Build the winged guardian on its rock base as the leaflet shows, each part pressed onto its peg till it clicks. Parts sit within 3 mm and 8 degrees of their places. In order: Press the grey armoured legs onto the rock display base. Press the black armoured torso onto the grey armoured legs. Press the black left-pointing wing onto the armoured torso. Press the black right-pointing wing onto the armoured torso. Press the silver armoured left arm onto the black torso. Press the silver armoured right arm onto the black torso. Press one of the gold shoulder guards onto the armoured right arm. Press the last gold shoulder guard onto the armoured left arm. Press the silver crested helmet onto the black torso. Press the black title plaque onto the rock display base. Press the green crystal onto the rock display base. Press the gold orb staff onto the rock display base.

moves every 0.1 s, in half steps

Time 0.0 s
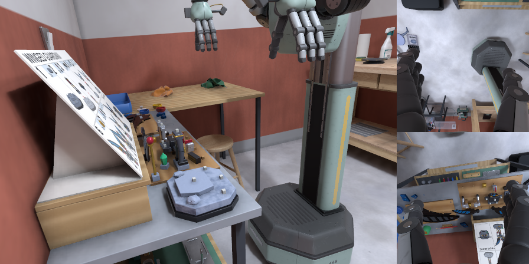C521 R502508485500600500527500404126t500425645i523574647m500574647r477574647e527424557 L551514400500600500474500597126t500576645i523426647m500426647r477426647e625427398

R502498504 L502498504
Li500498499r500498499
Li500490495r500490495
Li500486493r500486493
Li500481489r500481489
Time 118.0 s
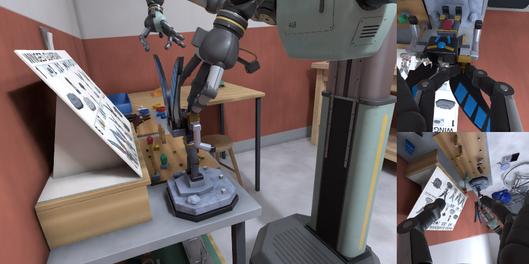C521 R458504494502581441600500502056t500462645i523601631m500536647r477601631e521461572 L493533363452587489528504404006t500513644i523397629m500490646r477398629e576451320

Lm500501500
Lt500494498i500502501m500509496r500503502
L502500499t500494498i500504503r500505504
L501508497i500505504m500510496r500504503
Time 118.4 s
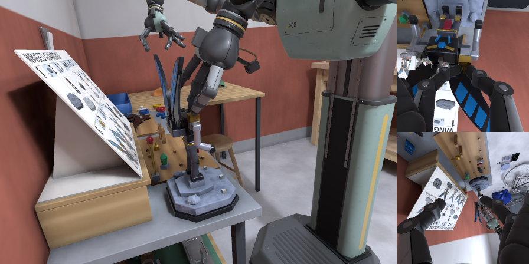C521 R458504494502581441600500502056t500462645i523601631m500536647r477601631e521461572 L493533363452587489528504404004t500512644i523401632m500490646r477404635e576451320

L501518497t500494498i500506505m500511496r500502501
L501528497i500506505m500512495r500500499
L501538497499500498500t500497499i500506505m500508497r500498499
L501540497i500504503r500496497
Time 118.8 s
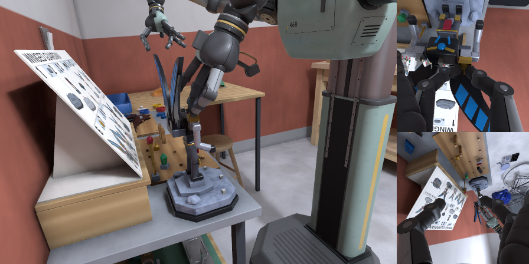C521 R458503494501581441600500502056t500462645i523601631m500536647r477601631e521461572 L492534363450586488528504404004t500513644i523407637m500491645r477407637e575452320

L500540496i500501500m500507498
L502530495i500497497r500497497e494506501
L504518494t500494499i500499499m500508498r500499499e498498501
L505502496i500499500m500509497r500501500
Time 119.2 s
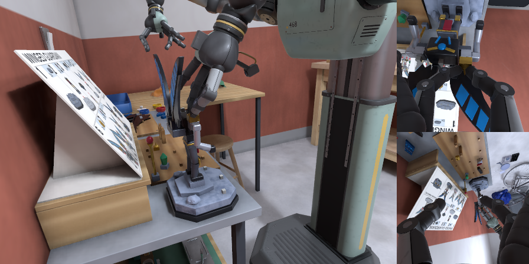C521 R458504494502581441600499502056t500462645i523601631m500536647r477601631e520460572 L492534363451586489528503404004t500513644i523406636m500491645r477404635e575451320

L506488495t500493498m500511497r500503502
L505486498t500492497i500501501m500512495
Li500498498m500514494r500502502
Lt500492497i500498498m500516493r500503502
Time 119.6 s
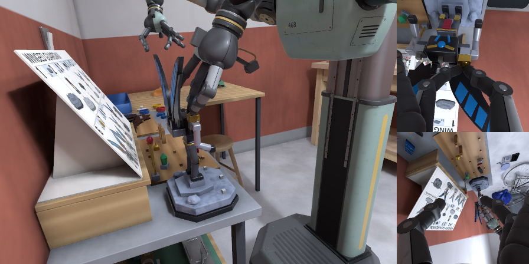C521 R458504494502581441600500502056t500462645i523601631m500536647r477601631e521461572 L492533363452587489528503404000t500510644i523406636m500493645r477407637e576450320

Li500501500m500515493r500505503
L504498498t500494498i500507504m500509496r500505503
Lt500496498m500505498r500507504
L503500497t500497499i500507504m500502499r500507504
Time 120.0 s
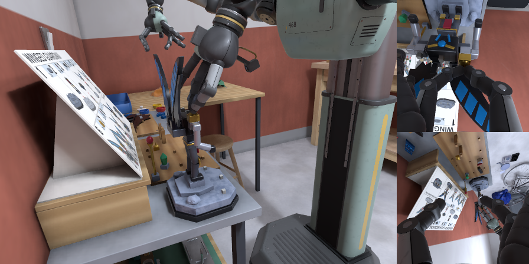C521 R458504494502581441600500502056t500462645i523601631m500536647r477601631e521461572 L493532363452587489528503404000t500510644i523411639m500495645r477414641e576450320

L505500496t500499499i500505503m500500501r500504502
Lt500499500i500502502r500499499
R504498498 Li500498499m500501500r500496498
Lt500500501i500496498r500494497
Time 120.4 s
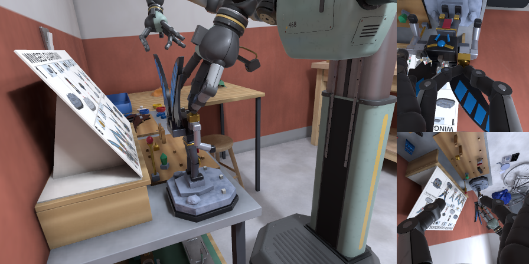C521 R458504494502581441600500502056t500462645i523601631m500536647r477601631e521461572 L493532363452587489528503404000t500510644i523413641m500493646r477414641e576450320

Li500495497m500501500r500494496
R503500497t500503500i500502498m500497500r500502498 L504498498i500498499m500501500r500498499
R504502494500502500500t500506500m500494500 L505494498t500500499i500502501m500501500r500502501
R504506489502506499500t500510500m500491500 L508484499i500503502m500500499r500504502
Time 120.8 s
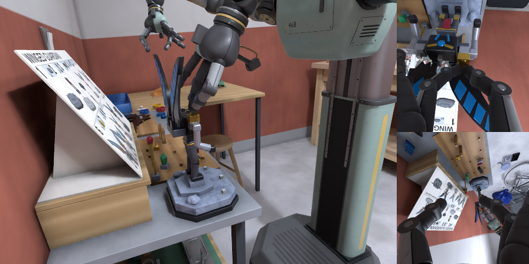C521 R458504493501581441600499501050t500465645i523600631m500533647r477600631e521461572 L493532363452587489528503404000t500510644i523411640m500492646r477412640e576450320

R504514485504510498500t500505500m500495500 L511470500t500501500
R504522480504516498500t500514497i500501499m500480495r500501499 L514460498500502500500t500503500i500499500m500497500r500499500
R505530473505520498500t500502500i500503498m500498500r500503498 L520456491501508502500t500507501i500492495m500493501r500492495
R504538465507526497500t500503501m500499501 L524456480502516504500t500510501i500490493m500489501r500489493
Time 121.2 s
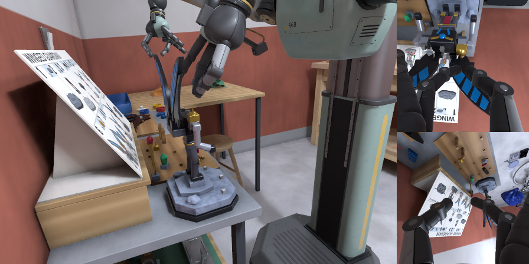C521 R458510489495583445599497488030t500474644i523601631m500522645r477601631e521462573 L496523362451587491524504403008t500514644i523407638m500488646r477409638e581447319

R504546456506530495500t500510497i500501499m500487496r500501499 L527458463501526506500t500512501i500493495m500488501r500489492
R504552450508534494500t500500501i500501499m500501500r500502499 L528466450501536506500t500513500i500495496m500487500r500491493e596530461
R505558447508536494500t500499500i500501499m500504501 L529476443501542508500t500513500i500496496m500488500e606542463
R505560447509538496500t500496501 L528482437501544508500i500495496m500491500r500497497
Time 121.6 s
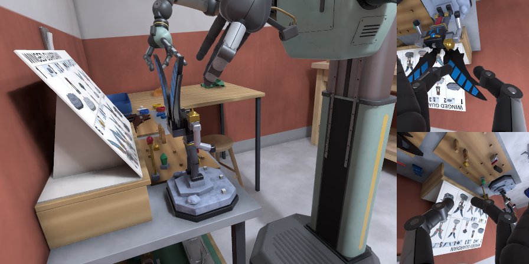C521 R458523478486587452593495463029t500476644i523602629m500522646r477602630e517464570 L502516351445583506497505400036t500528645i523402633m500474646r477399630e602454311

R504562450511540495500 L526486436501546508500
R502562451510540493500 L524490436502548510500r500499499
R502562451508538494500e451492445 L524494436502548510500i500496497
R502562451508538494500e448488434 L522496437500546509500
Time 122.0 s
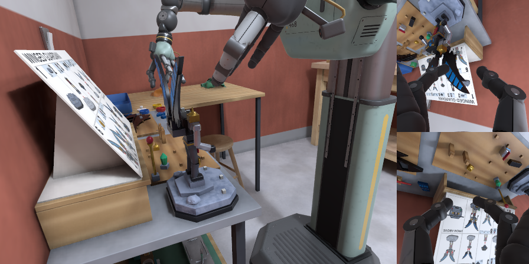C521 R458537467477591465577495437032t500475645i523603629m500524646r477602630e508463561 L507514338445579527462505408043t500532645i523398630m500470647r477398629e619464308

R502560451508538494500e445498428 L520498438500544509500
R500560452510536493500e444506420 L518500443501542508500
R501562453510536493500e447508412 L516500453501536506500
R501562453509536496500e452512410 L511500462501530506500
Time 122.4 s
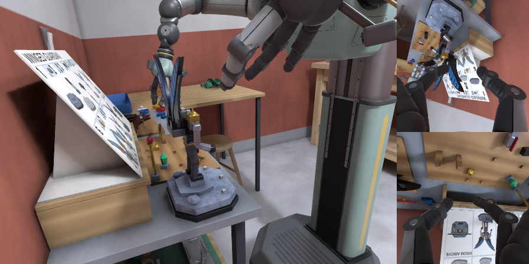C521 R458551456474594478556496418032t500475645i523603629m500524646r477602630e497463543 L511515326450576543437502423044t500532645i523397629m500470647r477398629e622467308

R500562456509536496500e457516405 L511500471500524504500
R500556461506532495500e466518410 L508500479499518503500
R500552467506528495500 L506498489499512503500
R499544474505522498500 L505498496
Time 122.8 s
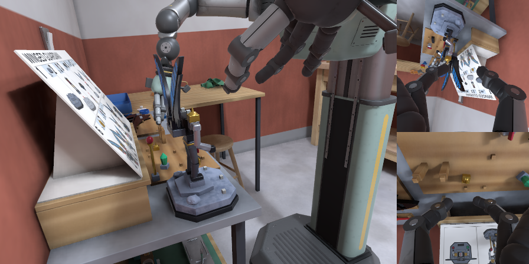C521 R457562448474596489538499407032t500475645i523603629m500524646r477602630e489467524 L512515321454574548428500431044t500532645i523397629m500470647r477398629e619466308

R498536481504516498500 L504498500500502500500
R500528489502510499500
R500520496
R500510500
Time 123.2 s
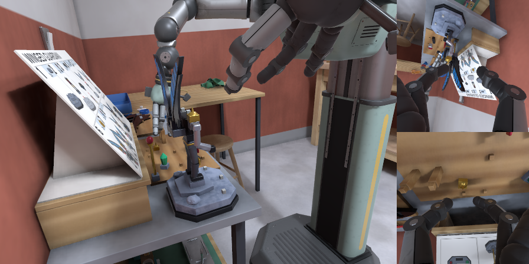C521 R457569445474596493530501405032t500475645i523603629m500524646r477602630e488471517 L513515321454574549427500431044t500532645i523397629m500470647r477398629e619466308

R501504502
hold
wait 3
R502498504 L500498504
R501498506 L499498507
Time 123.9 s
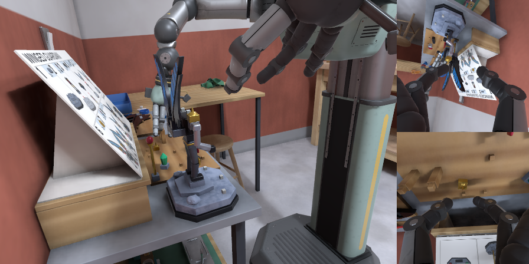C521 R457570445474596493530501405032t500475645i523603629m500524646r477602630e488471517 L513515321454574549427500431044t500532645i523397629m500470647r477398629e619465308

hold
hold
hold
R501504502
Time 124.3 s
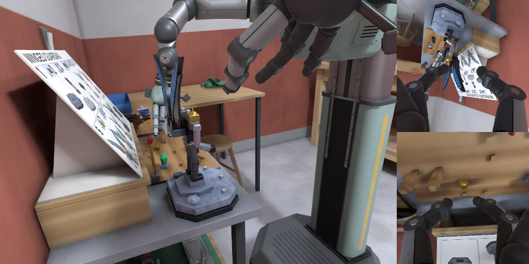C521 R457569445474596493530501405032t500475645i523603629m500524646r477602630e488471517 L512515322454574549427500431044t500532645i523397629m500470647r477398629e619465308

R498510501
R496520500 L502496504
R493528499499500498500
R493538499
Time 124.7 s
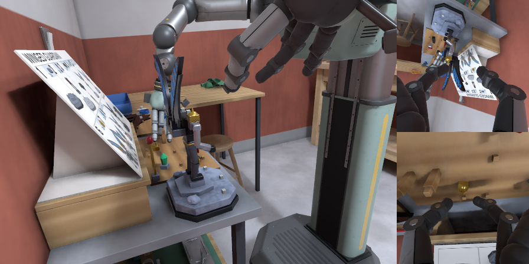C521 R455575445475597493530500405032t500475645i523603629m500524646r477602630e487474516 L512515322454574549427500431044t500532645i523397629m500470647r477398629e619465308

R493544499
R494540501
R496532500e497514488
R498522501
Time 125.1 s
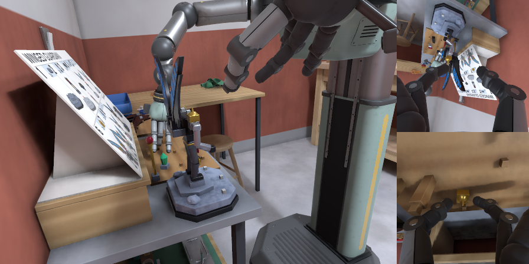C521 R454583444475597492530500405032t500475645i523603629m500524646r477602630e487478514 L512515322454574549427500431044t500532645i523397629m500470647r477398629e619465308

R501514502
hold
R501500502 L502498504
hold
hold
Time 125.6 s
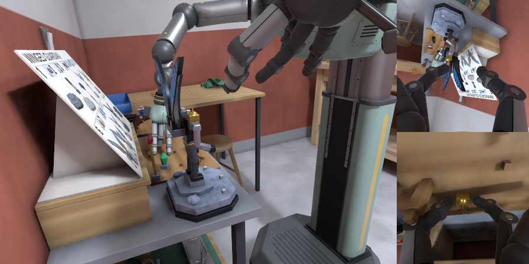C521 R454585444475597492530500405032t500475645i523603629m500524646r477602630e487479513 L512515322454574549427500431044t500532645i523397629m500470647r477398629e619465308

R501500502499500503500t500501500m500499500
R500502500497498503500t500504500m500495500
R501502502497498503500
Rt500504500m500495500
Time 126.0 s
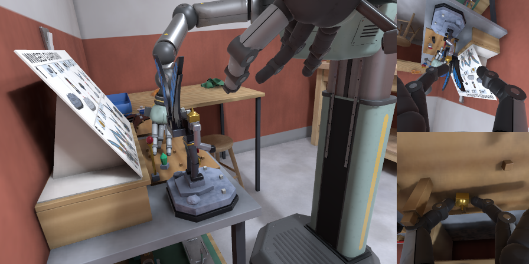C521 R454585444473596491531500405025t500478644i523603629m500520646r477602630e487480514 L512515322454574549427500431044t500532645i523397629m500470647r477398629e619465308

Rt500504500m500495500
Rt500504500
Rt500501500m500499500
Rt500509497i500497502m500484494r500499500
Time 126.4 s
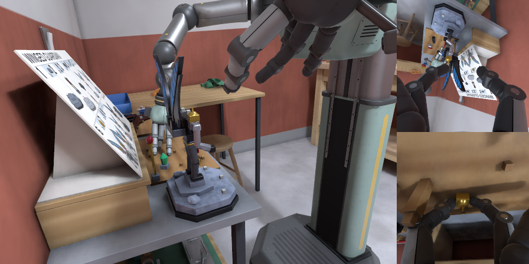C521 R454585444473596491531500405019t500480645i523602629m500517647r477601630e487480514 L512515322454574549427500431044t500532645i523397629m500470647r477398629e619465308

Rt500519492i500494505m500470485r500497503
Rt500523489i500494505m500466480r500494505
Rt500521491i500494505m500471484r500494505
R501498502t500520492i500494505m500472486r500493505
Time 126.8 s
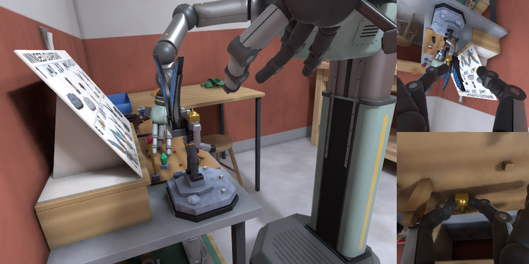C521 R454585444473596491531500405015t500482644i523595635m500514646r477595636e487480514 L512515322454574549427500431044t500532645i523397629m500470647r477398629e619465308

R501492502t500518493i500493505m500474487r500494504
R501486502i500493504
R504474498t500516493i500493504m500476488
R507464492t500516494i500493504m500477489r500502498
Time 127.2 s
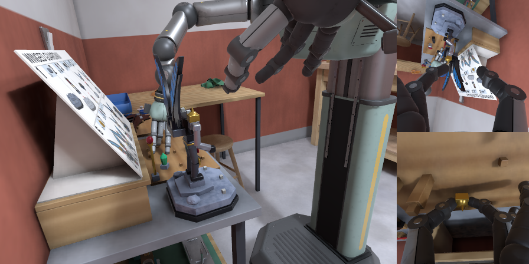C521 R454581443473596491531500405015t500482644i523587640m500514646r477585642e487478514 L512515322454574549427500431044t500532645i523397629m500470647r477398629e619465308

R516454482t500515494i500493504m500478490
R527448472499498498500i500493504
R538438463499494498500t500514495i500494503m500479491
R548434461499494498500e500464476
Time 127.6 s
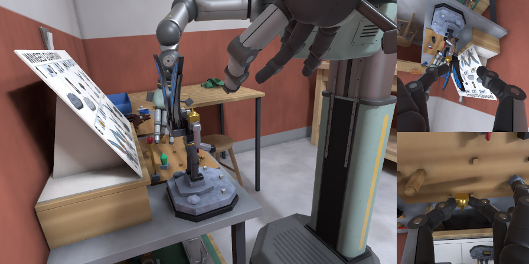C521 R461570436474596490534499406015t500482644i523579645m500514646r477584643e487473512 L512515322454574549427500431044t500532645i523397629m500470647r477398629e619465308

R555426457499494498500m500480491e502456475
R560424457499494498500t500513495e503456472
R563426460499494498500m500481492r500505497e504460470
R563428460499494498500t500512495m500482492e507454466
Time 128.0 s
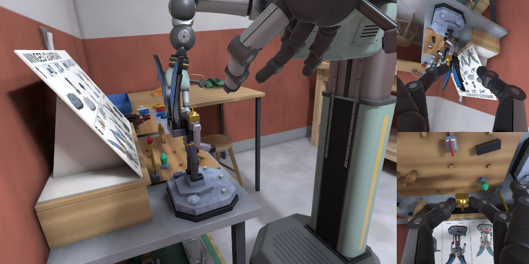C521 R474554427475596488538498408015t500482644i523578645m500515646r477585642e488464507 L512515322454574549427500431044t500532645i523397629m500470647r477398629e619465308

R563428456498492496500t500512496e514434458
R561428450498492496500e518432452
R558430443499494498500e524430445
R550436436499494498500m500483493e526440437
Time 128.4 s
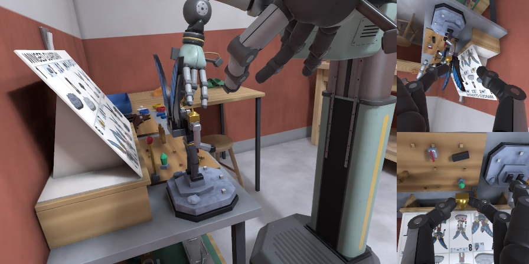C521 R487539416477596486543497410016t500481644i523578645m500515646r477589640e492449497 L512515322454574549427500431044t500532645i523397629m500470647r477398629e619465308

R536442424499494498500t500511496e526460431
R522452413497494499500e523478426
R505466410497496499500m500485494e524490421
R492474409497496499500e525496420
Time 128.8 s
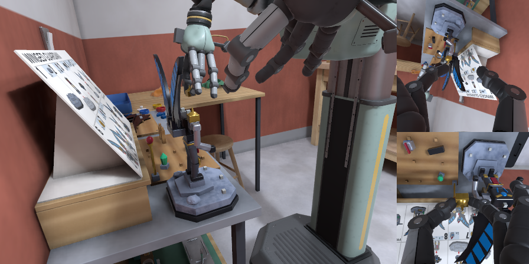C521 R491530396479596484546495411016t500481644i523578645m500515646r477589640e498442481 L512515322454574549427500431044t500532645i523397629m500470647r477398629e619465308

R485486423
R482494436t500510496
R483498448
R484500461
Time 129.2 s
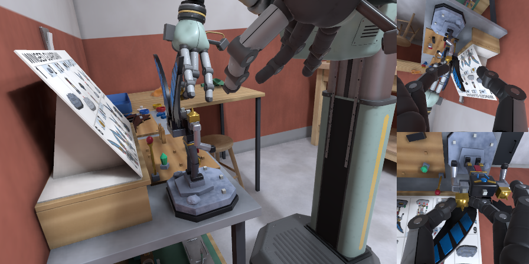C521 R487529382480597484547495412016t500481644i523578645m500515646r477589640e502444468 L512515322454574549427500431044t500532645i523397629m500470647r477398629e619465308

R492506482
R498510496
hold
hold
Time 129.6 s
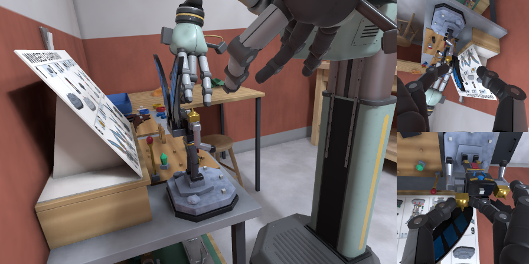C521 R486530380480596483547495412016t500481644i523578645m500515646r477589640e503445465 L512515322454574549427500431044t500532645i523397629m500470647r477398629e619465308

hold
R502500504
hold
hold
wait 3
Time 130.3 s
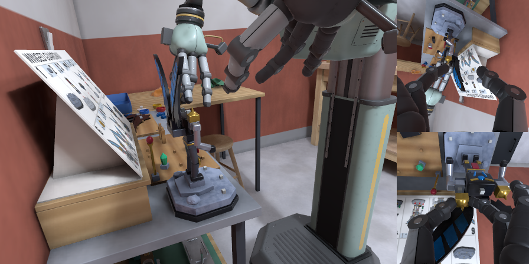C521 R486531381479596483547495412016t500481644i523578645m500515646r477589640e503445465 L512515322454574549427500431044t500532645i523397629m500470647r477398629e619465308

R502500505501502502500
R503504507501506502500
R505506506503510501500
R505506506503510501500
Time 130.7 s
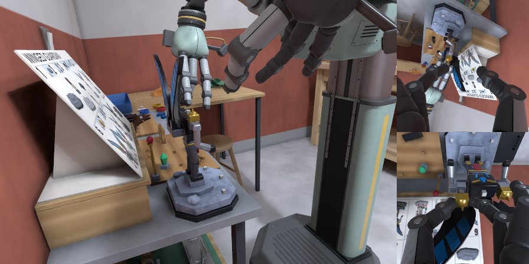C521 R487532381478597486542496409016t500481644i523578645m500515646r477589640e503446464 L512515322454574549427500431044t500532645i523397629m500470647r477398629e619465308

R502504505501508502500
R502502505501504502500
R502502504
R502504504
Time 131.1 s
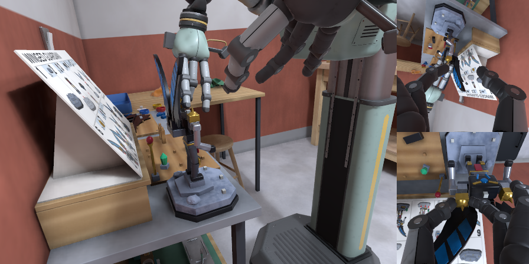C521 R487533382477596487540497408016t500481644i523578645m500515646r477589640e504446463 L512515322454574549427500431044t500532645i523397629m500470647r477398629e619465308

R502506504
R502504504
R502502504
R502502504
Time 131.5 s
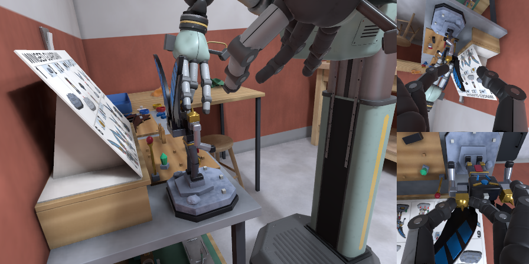C521 R487534382477596487540497408016t500481644i523578645m500515646r477589640e504447463 L512515322454574549427500431044t500532645i523397629m500470647r477398629e619465308

hold
Rt500511496m500484493
hold
R502498504
R502494504t500512496m500482493
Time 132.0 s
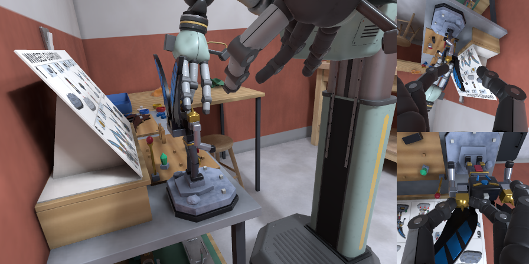C521 R487534382477596487540497408016t500482644i523578645m500515646r477589640e504447463 L512515322454574549427500431044t500532645i523397629m500470647r477398629e619465308

R502492504t500513495m500481492
R501490502
Rt500512495m500482492
hold
